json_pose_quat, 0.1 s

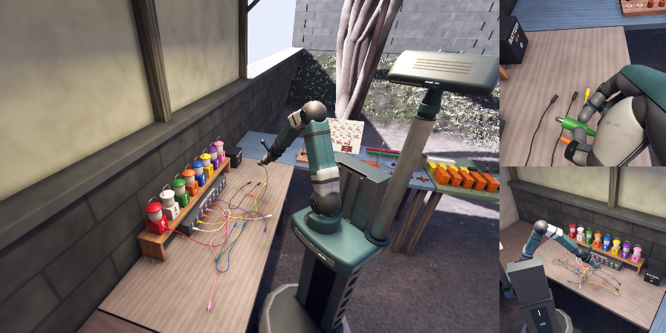R -25 -555 1034, 49 -48 -73, -87 -36 -35, 2, tips 17 34 107, 19 57 108, 6 45 63. Base. Camera 709 447 1752, -47 -72 -51, -84 54 2
{"arm": {"position": [-0.025, -0.555, 1.034], "rotation": [0.044, 0.740, -0.564, 0.364], "gripper": 0.002, "thumb": [0.017, 0.034, 0.107], "index": [0.019, 0.057, 0.108], "middle": [0.006, 0.045, 0.063]}, "base": [0.000, 0.000, 0.000]}

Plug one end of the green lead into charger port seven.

{"arm": {"position": [0.002, -0.581, 0.982], "rotation": [0.012, 0.757, -0.551, 0.352], "gripper": 0.000, "thumb": [0.019, 0.049, 0.098], "index": [0.021, 0.043, 0.099], "middle": [0.006, 0.044, 0.063]}}
